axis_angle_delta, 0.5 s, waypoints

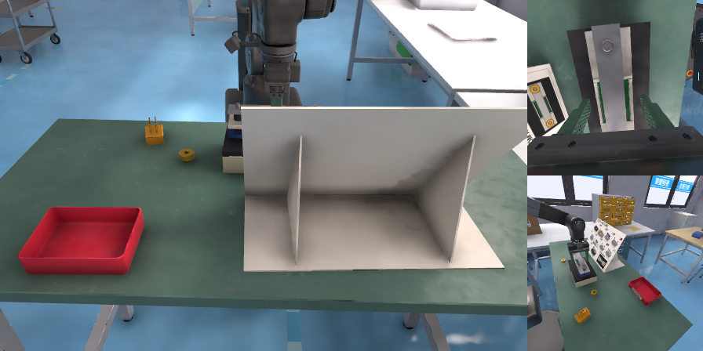R 457 -21 111, -1 1 -100, -99 12 1, 74. Base. Camera 1195 -120 485, -81 8 -58, 9 100 1

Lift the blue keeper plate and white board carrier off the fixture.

position: 0.0 0.0 -3.0; rotation: 0.05 -1.00 0.03 0.2
